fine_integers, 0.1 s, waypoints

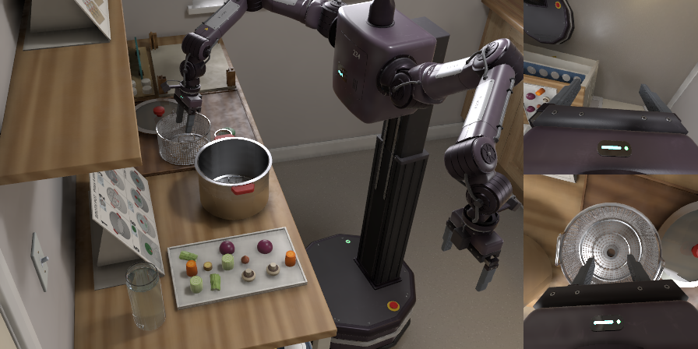R 577 -306 120, 24 4 -97, 19 -98 0, 60. L 226 695 319, 0 0 -100, 0 100 0, 110. Base. Camera 944 1296 1263, -29 -71 -64, -93 37 1
57672,-30650,11976,-30842,-2914,-3786,5971,22635,69480,31873,-5,-31393,40,11000,0,0,0

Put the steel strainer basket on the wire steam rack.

57672,-30650,5976,-30840,-2916,-3788,5971,22678,69501,31854,-4,-31402,24,11000,11,20,7
